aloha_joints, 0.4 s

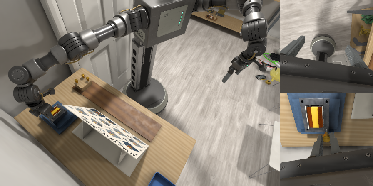R joints 114 70 121 32 62 49 -147, 237 -877 129, 0 0 -100, 83 56 0, 19. L joints 118 -2 -120 63 -75 39 152, 611 70 279, 0 0 -100, 0 -100 0, 110. Torso joints 744. Base. Camera 785 -710 901, -45 36 -82, 54 84 7
[2.063, -0.038, -2.102, 1.098, -1.315, 0.683, 2.661, 1.00, 1.995, 1.230, 2.113, 0.559, 1.084, 0.852, -2.571, 0.17, 0.744, 0.000, 0.000, 0.000]

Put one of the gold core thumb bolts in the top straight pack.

[2.062, -0.038, -2.102, 1.098, -1.315, 0.682, 2.661, 1.00, 1.849, 1.267, 2.225, 0.465, 1.136, 0.842, -2.886, 0.00, 0.744, 0.000, 0.000, 0.000]
